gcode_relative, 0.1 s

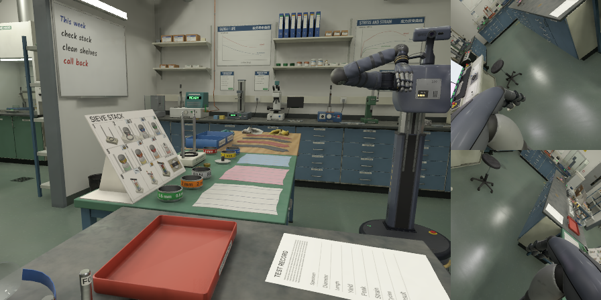R 408 -190 1183, 0 0 -100, 100 0 0, 96, tips 15 -12 123, 21 106 124, 4 106 125, -13 107 122, -28 104 102. L 438 180 1183, 0 0 -100, -100 0 0, 96, tips 15 12 123, 21 -106 124, 4 -106 125, -13 -107 122, -28 -104 102. Base. Camera 2124 -630 1150, -95 -26 -18, -27 96 1

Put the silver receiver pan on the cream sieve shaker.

M100 (base) 21.2 0.0 0.0
